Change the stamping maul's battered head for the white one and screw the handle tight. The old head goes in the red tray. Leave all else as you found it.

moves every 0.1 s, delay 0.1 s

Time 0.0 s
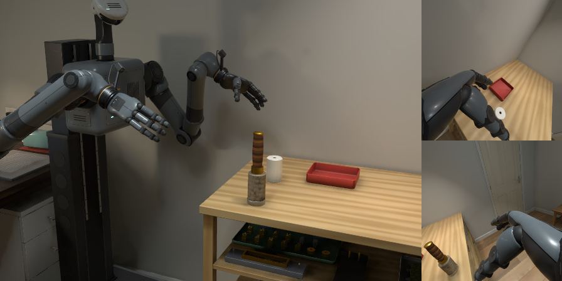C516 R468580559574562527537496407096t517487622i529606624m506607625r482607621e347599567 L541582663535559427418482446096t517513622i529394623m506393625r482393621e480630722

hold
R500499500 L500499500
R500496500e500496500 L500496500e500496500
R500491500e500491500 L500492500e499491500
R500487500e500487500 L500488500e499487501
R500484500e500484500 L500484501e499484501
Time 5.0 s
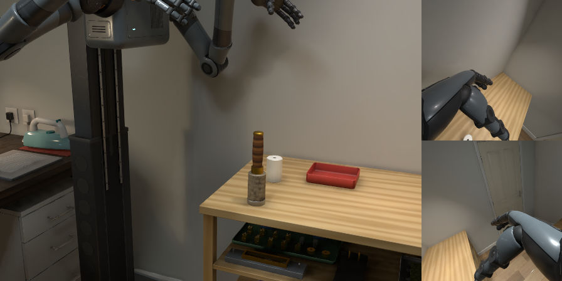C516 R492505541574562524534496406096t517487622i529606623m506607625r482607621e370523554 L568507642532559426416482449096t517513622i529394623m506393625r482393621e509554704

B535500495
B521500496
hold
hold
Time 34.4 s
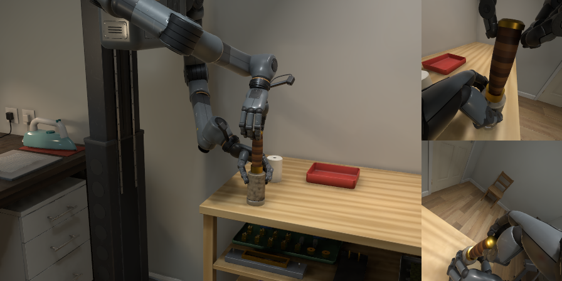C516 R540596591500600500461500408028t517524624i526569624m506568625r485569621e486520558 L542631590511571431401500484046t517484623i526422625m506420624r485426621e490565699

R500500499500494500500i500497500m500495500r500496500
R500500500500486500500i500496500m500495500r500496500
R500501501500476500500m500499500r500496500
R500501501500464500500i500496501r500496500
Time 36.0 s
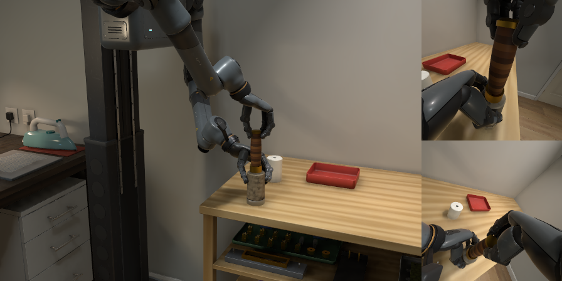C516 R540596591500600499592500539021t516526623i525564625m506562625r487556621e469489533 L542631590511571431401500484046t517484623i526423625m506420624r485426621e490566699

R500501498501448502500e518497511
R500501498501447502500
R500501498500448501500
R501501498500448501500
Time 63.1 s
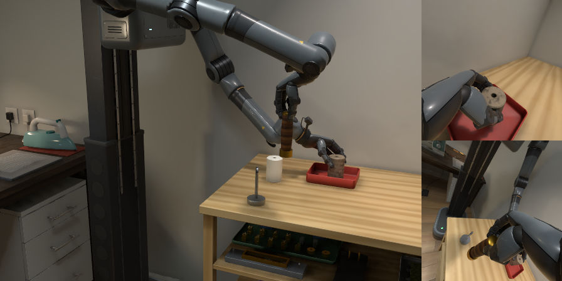C516 R559577571500600501457499590020t519530623i525564625m506567624r486561621e493503559 L618634642546571446424500435047t518484623i526422625m506420624r485427621e513560697

L498502502t500502500i500499500m500499500r500498500
Rt505538481 L498500502t500501500i500498500m500498500r500497500
L498498503t499505499i500495500m500494500r499493500
L496495504t499512499i501489499m500489500r499488500
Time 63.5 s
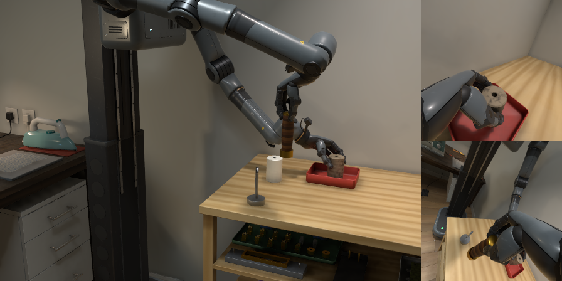C516 R560577571500600501457499590020t518530623i525564625m506567624r486561621e493503559 L618635643545571446424500435052t519487624i527419625m506418624r485425621e513560697

L495491506t498515500i501486500m500486501r499484500
L490480512t499510500i501491500m500491500e486502525
L485468516t499503500i500498500m500497500e479501535
L478466518t500499500m500502500e475500537
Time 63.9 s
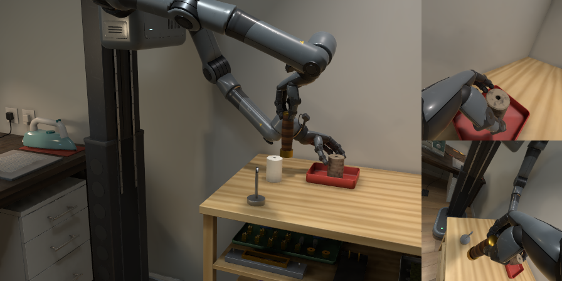C516 R560577571500600501457499590020t518530623i525564625m506568624r486561621e493503559 L615630646545571446424500435080t517501623i528406625m506404625r483409621e509561703

L472469517500501500500m500503500e473497535
L460479512500503500500e468496533
L449489507500504499500e463495529
L443496505500504499500e460494526
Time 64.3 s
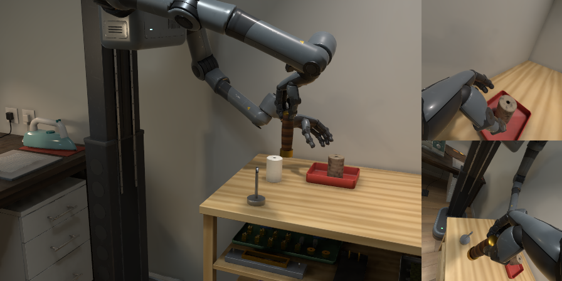C516 R560577571500600501457499590020t518530623i525564625m506568624r486561621e493503559 L602618653544571446423500437077t517500623i528407625m506406625r483407621e496560719

L441498504499504500500e459492523
L440499504499505500500e459489521
L441499504499505500500e461486519
L445499503499505500500e465485517
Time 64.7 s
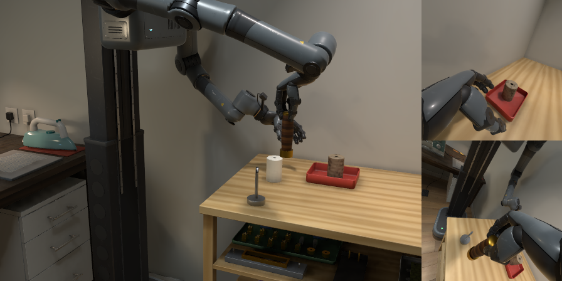C516 R560577571500600501457499590020t518530623i525564625m506568624r486561621e493503559 L577617655541571443419500442076t517500623i528407625m506407625r483407621e478556730

L449499503500504500500e469485515
L461500502500503500500
L475500501499502500500
L487500500
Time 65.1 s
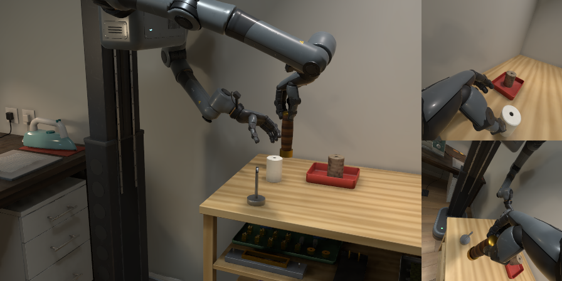C516 R559577571500600501457499590020t518530623i525564625m506568624r486561621e493503559 L556616656538571441416500446076t517500623i528407625m506407625r483407621e465550736

L495500500500501500500
Rt505538482
hold
hold
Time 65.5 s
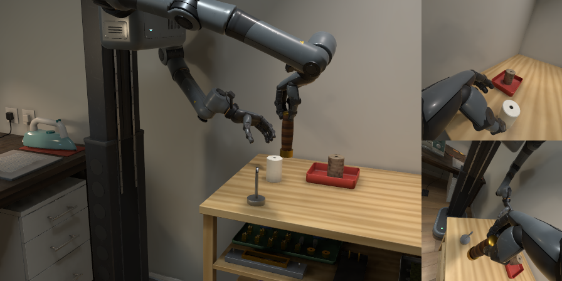C516 R560577571500600501457499590020t517530623i525564625m506568624r486561621e493503559 L552616656537571440415500447076t517500623i528407625m506407625r483407621e463549737

L503506496
L506512491
L508517486
L510521483
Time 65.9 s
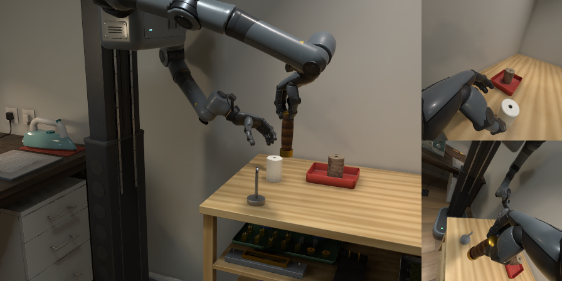C516 R559577571500600501457499590020t516530623i525564625m506568624r486561621e493503559 L554619654537571440415500447076t517500623i528407625m506407625r483407621e465551734

L511523482
L511522482
L509520484e517511483
L508517486
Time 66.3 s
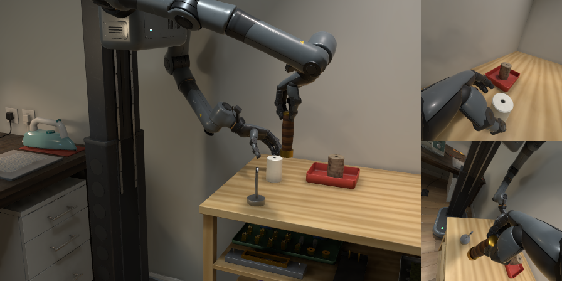C516 R560577571500600501457499590020t516530623i525564625m506568624r486561621e493503559 L559629647537571440415500447076t517500623i528407625m506407625r483407621e470557725

L507513490
L504509493
L501505496
L500502498
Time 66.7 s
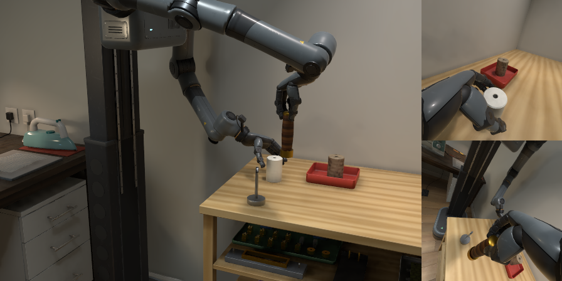C516 R560577571500600501457499590020t516530623i525564625m506568624r486561621e493503559 L562635642537571440415500447076t517500623i528407625m506407625r483407621e476560720

hold
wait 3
Lt500493500i499505500m500505500r501506500
hold
Li499505500m500505500
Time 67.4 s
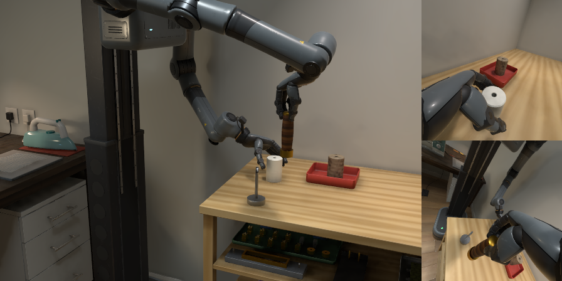C516 R560577571500600501457499590020t516530623i525564625m506568624r486561621e493503559 L562635641537571440415500447074t517499623i528408625m506408625r483408621e476561719

Lt500494500i499505500m500505500r500505500
Lt500495500i499505500m500505500r500505500
Lt500495500i500505500m500505500r500505500
Lt500495500i500505500m500505500r500505500
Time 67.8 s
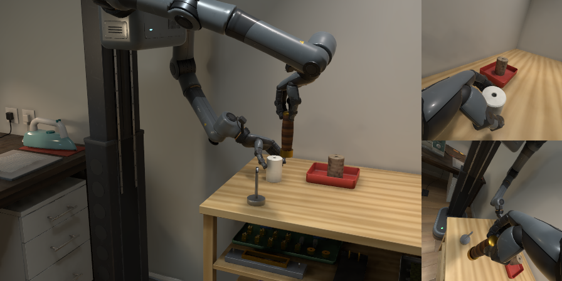C516 R560577571500600501457499590020t516530623i525564625m506568624r486561621e493503559 L562635641537571440415500447059t517491623i527415625m506414625r484415621e476561719

Lt500495500i500505500m500505500r500505500
Li500505500m500505500r500505500
Lt500493500m500502500r500504500
Lt501474495i499513498m500507498
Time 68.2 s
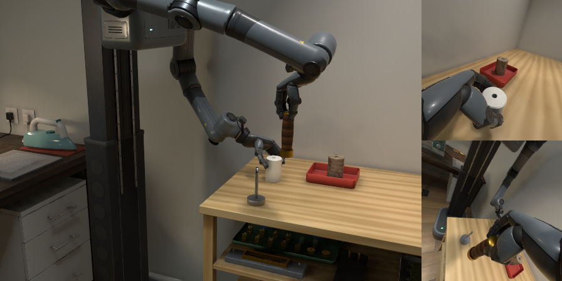C516 R560577571500600501457499590020t516530623i525564625m506568624r486561621e493503559 L562635641537571440415500447052t517487623i527420625m506419625r485421621e476561719

Lt504458487i498522495m500512497
L500495500t505454484i498526494m500514496
L500486500t505454484i498529493m500518496r500502500
L500474500r500503500
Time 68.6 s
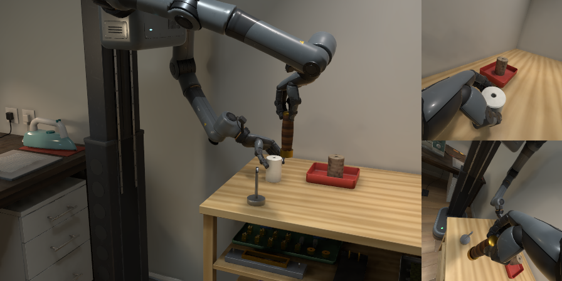C516 R560577571500600501457499590020t516530623i525564625m506568624r486561621e493503559 L562635641537571440415500447047t515483623i527420625m506418625r485424621e476561719

L500462500t508455484
L499454499t509455483r500507499e490493512
L499449496500501500500e494493512
L496452487500503500500e497496507
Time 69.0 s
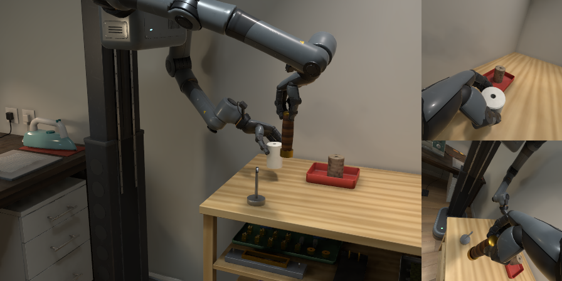C516 R560577571500600501457499590020t516530623i525564625m506568624r486561621e493503559 L562619641537571440415500447047t514483623i526421625m506418625r485425621e471558724

L490460473500506500500e502501499
L485472460499509499500e507506491
L483485452499512499500e510509485
L481495450500513500500e512510480
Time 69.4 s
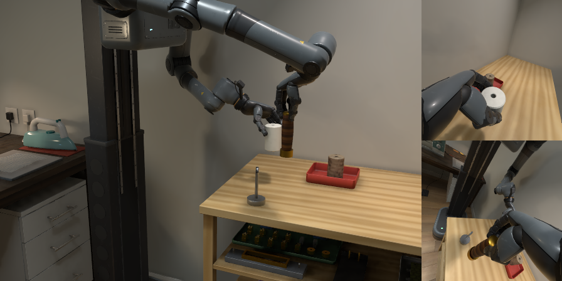C516 R560577571500600501457499590020t516530623i525564625m506568624r486561621e493503559 L558602630531571437411500455047t516483623i526421625m506419625r485426621e472558724

L480499449500512500500t508454483r500506499e514509478
L481500452499512500500
L483501458500511500500
L486502464500508500500
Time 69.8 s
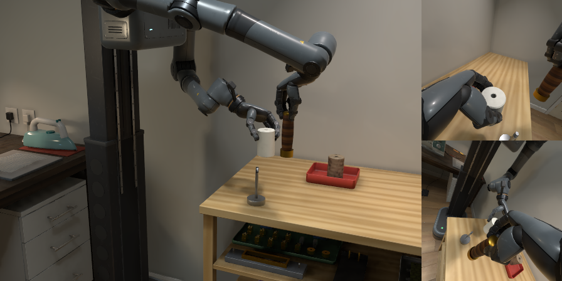C516 R560577571500600501457499590020t516530623i525564625m506568624r486561621e493503559 L549601607519571432404500473047t517484623i526421625m506419625r485426621e477562714

L489501471499506500500
L490501478499505500500e508503487
L492502483500503500500
L495501488500502500500
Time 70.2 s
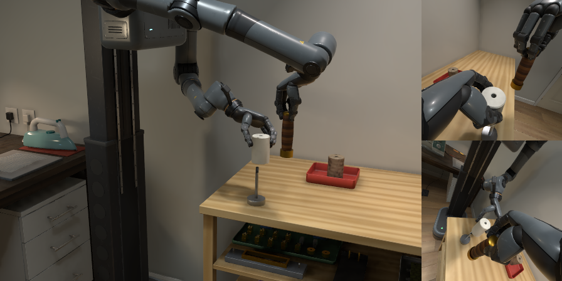C516 R560577571500600501457499590020t516530623i525564625m506568624r486561621e493503559 L544602594512571431402500482047t517484623i526421625m506419625r485426621e480565706

L497500494
hold
hold
hold
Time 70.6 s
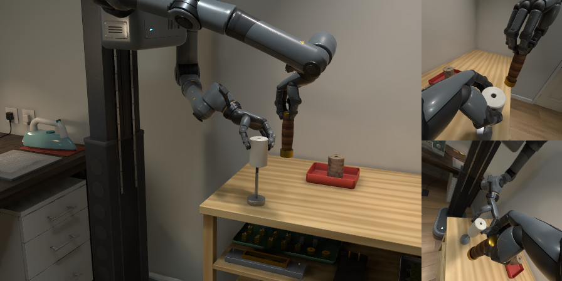C516 R560577571500600501457499590020t516530623i525564625m506568624r486561621e493503559 L542603590511571430401500484047t517484623i526421625m506419625r485426621e481565704

hold
L499501502502500500500e505500501
L497502502504500501500e508500501
L498502502e506500501
L499502501501500500500
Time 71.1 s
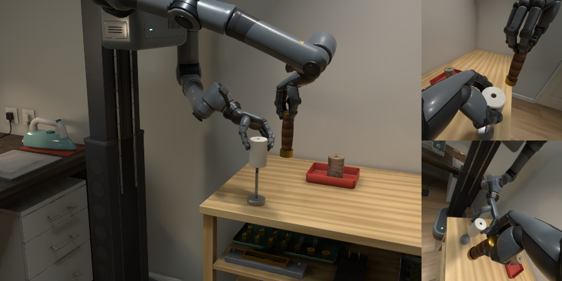C516 R560577571500600501457499590020t516530623i525564625m506568624r486561621e493503559 L542604591511573433401500484047t517484623i526421625m506419625r485426621e483565704

L499503501
L499504500
hold
hold
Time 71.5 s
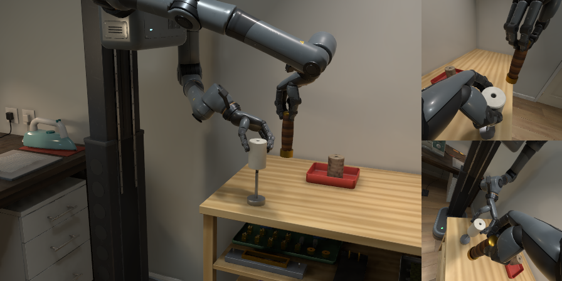C516 R560577571500600501457499590020t516530623i525564625m506568624r486561621e493503559 L542605591511574433401500484047t517484623i526421625m506419625r485426621e483565704

hold
L500509501
R499499501500499500500 L499520501
R495501505500493500500 L499528501
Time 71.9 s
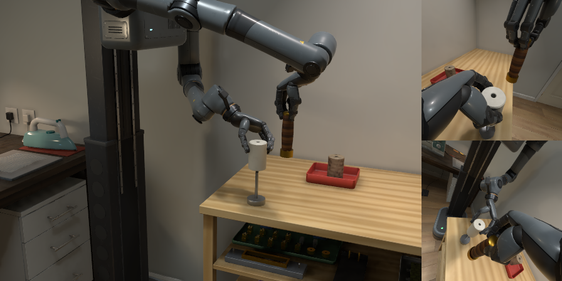C516 R560577571500600501457499590020t516530623i525564625m506568624r486561621e493503559 L542607591511574433401500484047t517484623i526421625m506419625r485426621e483565704

R490504511500486500500 L499534502e506501496
R485507517499478500500 L499534500e517500496
R481508522500473500500 L499532501e517499495
R479510524500470501500 L499526501e510500494
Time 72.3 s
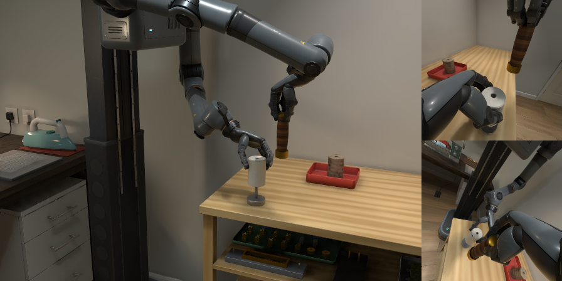C516 R556579575500600500440500580020t516530623i525564625m506568624r486561621e494502560 L542621591511574433401500484047t517484624i526421625m506419625r485427621e487565702

R478510524500469501500 L499518501
R478509524500470500500 L499512501
R480508522500472500500e506488509 L499508501
R484506517500478501500
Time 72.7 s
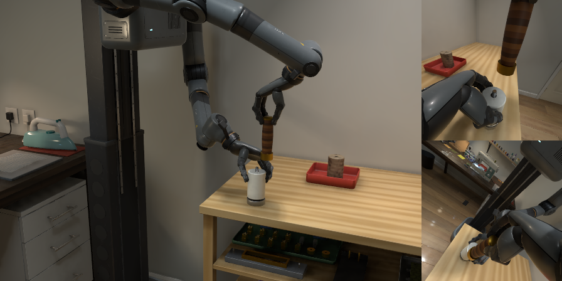C516 R547584585500600500410500544020t516530623i525564625m506568624r486561621e496498563 L542630591511574433401500484047t517484624i526421625m506419625r485427621e490565699

R489504512500485501500 L499502502
R495502506500492500500
R498500502500497500500
hold
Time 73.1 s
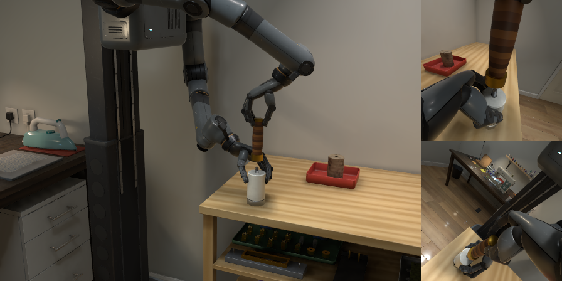C516 R542587591500600500402500521020t516530623i525564625m506568624r486561621e497495565 L542631591511573433401500484047t518484624i526421625m506419625r485427621e490566699

hold
hold
hold
hold
R500500500
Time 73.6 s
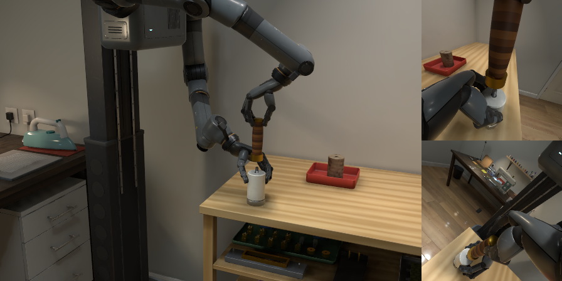C516 R541587591500600500402500520020t516530623i525564625m506568624r486561621e497495566 L542631591511574433401500484047t518484624i526421625m506419625r485427621e490566699

R500503499
R501504498
R501504498
R500504499t508538482
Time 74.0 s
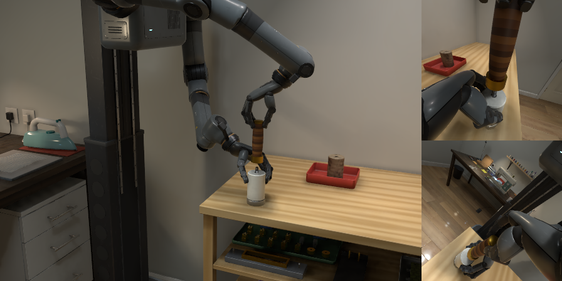C516 R542588591499600500402499520020t516530623i525564625m506568624r486561621e497497566 L542631591511574433401500484047t518484624i526421625m506419625r485427621e490566699

R500505500
R500505500
R500504500
R500504501
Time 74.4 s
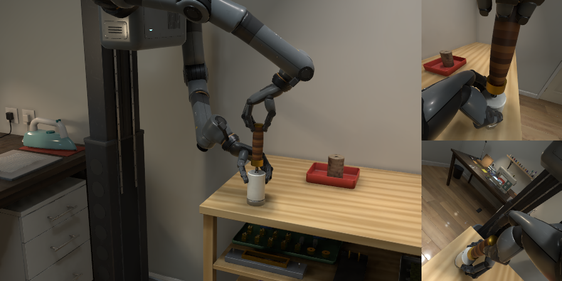C516 R542591590499600500402499520020t517530623i525564625m506568624r486561621e498499567 L542631591511574433401500484047t518484624i526421625m506419625r485427621e490566699

R500504501
R500505500
R500505500
R500505500
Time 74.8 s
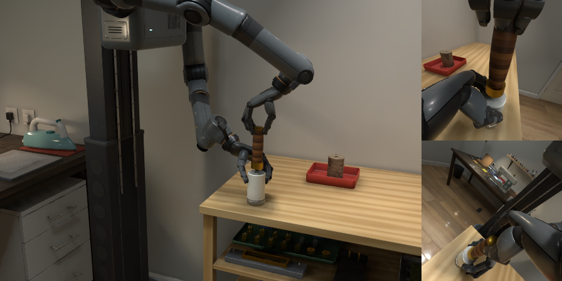C516 R542593591499600500402499520020t517530623i525564625m506568624r486561621e498500568 L542631591511574433401500484047t518484624i526421625m506419625r485427621e490566699

R500504500
R500504500
R500503500
R500499500 L500499500500500500500
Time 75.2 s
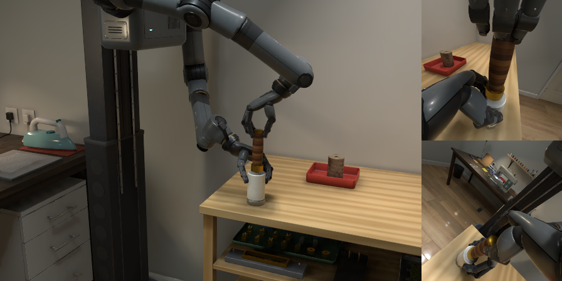C516 R542595591499600500402499520020t517530623i525564625m506568624r486561621e498503569 L542631591511574433401500484047t518484624i526421625m506419625r485427621e490566699

hold
Rt505538482
hold
hold
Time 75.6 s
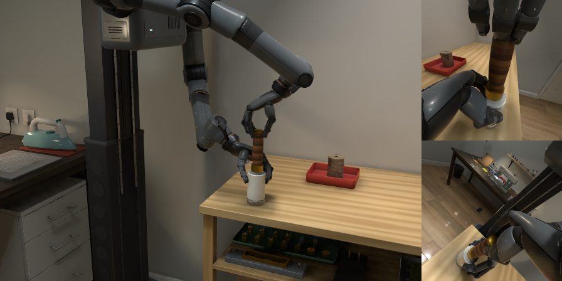C516 R542595590500600500402500520020t517530623i525564625m506568624r486561621e498502568 L542631591511574433401500484047t518484624i526421625m506419625r485427621e490566699

hold
R499499500500501500500
R499499500500508500500t506533485i498476489m500486494 Lt504458486i498526494m500516496r500504500
R500499500500518500500t505530488i498478491m500487495 L500500500t504462488i498524495m500515497r500503500
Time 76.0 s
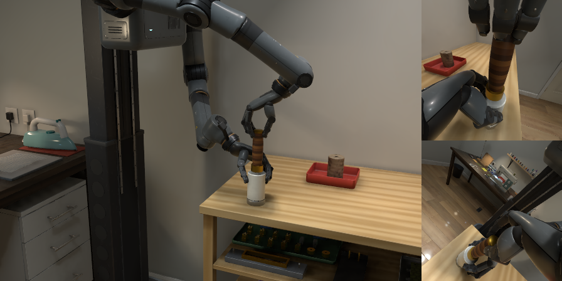C516 R542595590500600500403500523020t516530623i525564625m506568624r486561621e497502568 L542631591511574433401500484047t518484624i526421625m506419625r485427621e490566699

R499500500500533499500t505528489i498479492m500488495 Lt503464490i499522496m500514497r500503500
R497500500500547499500t505526490i498481492 L499501500t503466491i499521496m500513497r499502500
R496500499501554500500t505525491i499481493m500489496 Lt503467491i499520496r499502500
R497500500501555500500i499482493 Lt503468492i499520496r499502500
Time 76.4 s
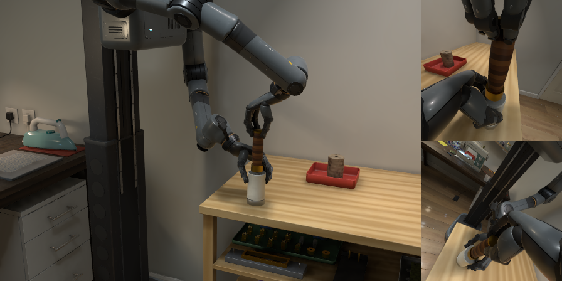C516 R541595591500600499430500571020t516529623i525564624m506568624r486561621e492502558 L542631591511574433401500484048t517484624i527421625m506419625r485427621e490566699

R498500501501555500500t505524492m500490496 Lt503469492m500512497r499502500
R499500502500555499500i499483494e464488463 L500501501t503470492i499519496r499502500
R499500502500555499500 Li499519497r499502500
R499500501501555500500 Lt503470493i499519497r499502500
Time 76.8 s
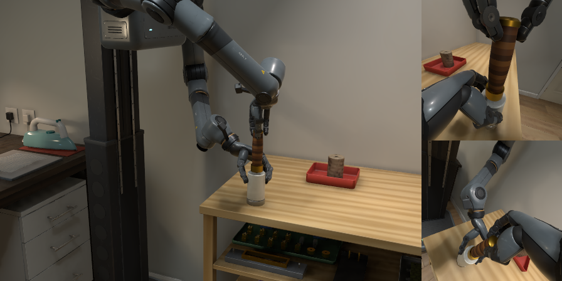C516 R540595591500600499506501600021t517528623i525564624m506567624r486561621e478499541 L542631591511574433401501484048t517484623i527421625m506419625r485427621e490565699

R499500501501555500500 Lr499502500
R500500502500555499500 Li499519497r499502500
R501500502500555499500t504523492
R501500502501555500500e528462524
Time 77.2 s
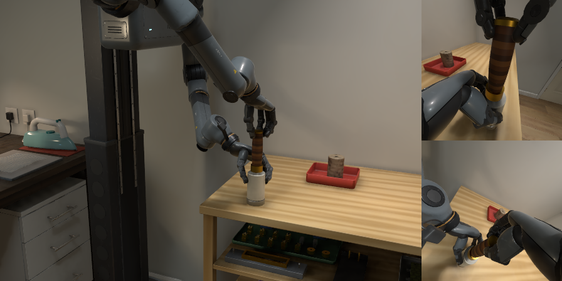C516 R540595592499600500578500563021t517528623i525564624m506567624r486561621e471489534 L542631591511574433401501484048t517484623i526421625m506419625r485427621e490565699

R503499500500555499500e524480522
R502499498498555499500e514506512
R500500497498555500500e511520508
R499500497499554501500i499484494
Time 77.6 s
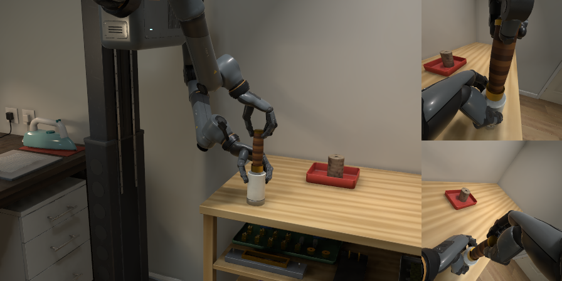C516 R541595592500600502599500484021t516528623i525563624m506567624r486561621e480481542 L542631591511574433401500484048t517484623i526421625m506419625r485427621e490565699

R501500497499554501500e520522518
R502500498498555500500
R502500498498555500500m500491497e518525523
R501500497499555501500
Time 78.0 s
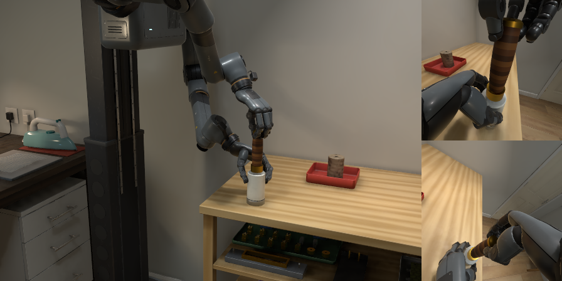C516 R542595591500600502555501417021t517528623i525563624m506567623r486561621e487491548 L542631591511574433401501484048t517485623i526421625m506419625r485427621e490565699

R501500496499555501500e512527522
R500499496499553500500e510524521
R500499498499542500500e502529513
R501499499499530500500e489550506
